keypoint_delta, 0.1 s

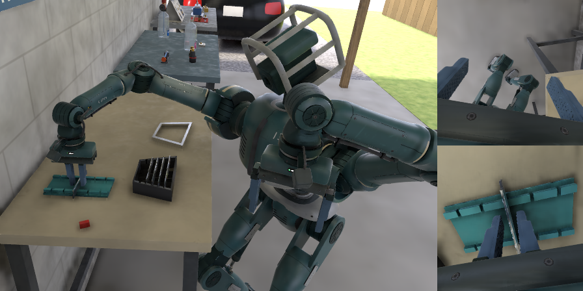R -359 624 866, 0 100 1, -100 0 -2, 20. L 152 414 512, 0 100 0, -93 0 36, 110. Base. Camera 656, 4 48 87, 100 -7 0

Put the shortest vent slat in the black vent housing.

R501500500480500500516500501 B500500500
